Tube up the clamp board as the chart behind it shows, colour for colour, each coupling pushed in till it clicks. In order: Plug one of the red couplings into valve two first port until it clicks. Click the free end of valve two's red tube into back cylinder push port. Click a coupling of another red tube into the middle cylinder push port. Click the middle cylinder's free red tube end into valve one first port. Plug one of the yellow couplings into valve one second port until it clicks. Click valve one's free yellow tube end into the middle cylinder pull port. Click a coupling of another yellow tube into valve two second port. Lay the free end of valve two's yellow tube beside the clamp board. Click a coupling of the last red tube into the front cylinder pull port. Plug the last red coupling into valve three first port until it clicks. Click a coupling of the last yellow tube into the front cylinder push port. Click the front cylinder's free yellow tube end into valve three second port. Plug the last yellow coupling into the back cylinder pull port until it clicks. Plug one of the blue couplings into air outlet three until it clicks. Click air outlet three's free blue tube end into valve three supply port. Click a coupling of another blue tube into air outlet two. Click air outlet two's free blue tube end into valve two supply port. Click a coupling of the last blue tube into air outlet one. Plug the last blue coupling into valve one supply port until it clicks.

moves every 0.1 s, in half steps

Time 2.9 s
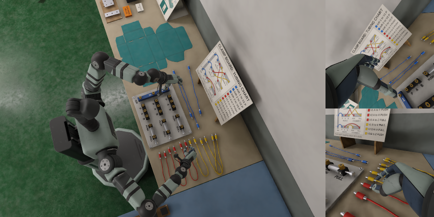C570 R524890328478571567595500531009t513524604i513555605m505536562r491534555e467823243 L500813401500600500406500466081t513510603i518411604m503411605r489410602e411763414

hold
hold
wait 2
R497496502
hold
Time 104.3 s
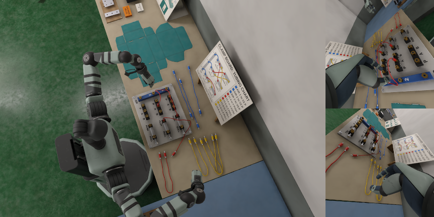C570 R529855281500600500511500599013t513522605i513558606m505536563r492534555e468788225 L462851423499600502426498567013t513478604i513442605m506463562r492467556e381808443

L477500541497504499500
L488498522
hold
hold
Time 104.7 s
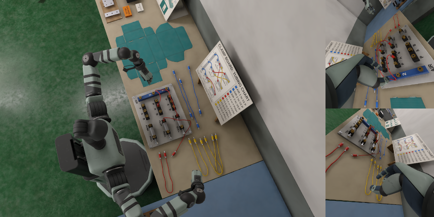C570 R529855281500600500511500599013t513522605i513558606m505536563r492534555e468788225 L459851429500600500427500569013t513478604i513442605m506463562r492467556e380810444

hold
hold
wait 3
B501503500
B506513500
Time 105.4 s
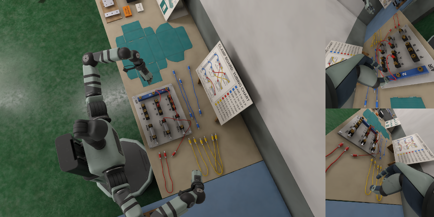C570 R529855282500600500511500599013t513522605i513558606m505536563r492534555e468788226 L460851429499600500427499569013t513478604i513442605m506463562r492467556e380810444

L498500501 B512528500
B518540499
B521548499
B523551499
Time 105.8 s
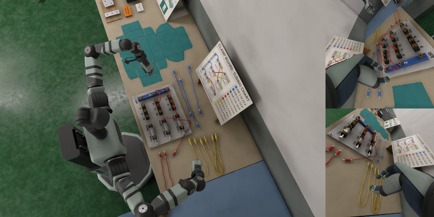C570 R530855299500600500512500599013t513522605i513558606m505536563r492534555e469788243 L461851446499600500427499569013t513478604i513442605m506463562r492467556e381810461

B522550500
B519544500
B514533499
B509521499
